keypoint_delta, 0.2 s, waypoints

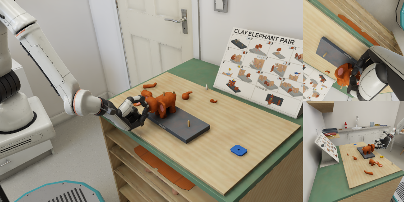R -86 611 974, 77 -1 64, 0 100 1, 0, tips 24 52 155, 26 78 157, 10 63 89, -14 61 80, -31 59 72. Base. Camera 730, -6 52 85, 99 11 0

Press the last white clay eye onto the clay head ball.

R501501502501499499501499499t501507497i501493496m500500501r500500500l501499501 B500500500
